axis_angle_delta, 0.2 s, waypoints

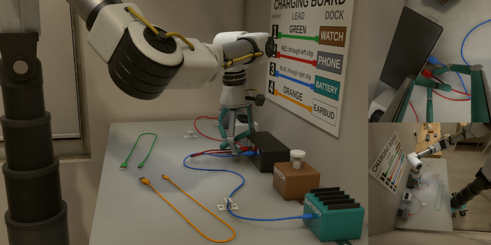R 517 -234 10, 15 0 -99, -94 30 -14, 45, tips 0 50 156, 12 8 173, -19 11 176. Base. Camera -8 -1018 362, 40 88 -27, 91 -41 0

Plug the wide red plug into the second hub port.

position: -0.9 0.3 1.3; rotation: 0.78 -0.53 0.34 0.1; gripper: 1.0; thumb: 0.0 -6.5 1.5; index: 0.0 -0.1 -0.9; middle: 0.6 -0.4 -0.9
base: 0.0 0.0 0.0
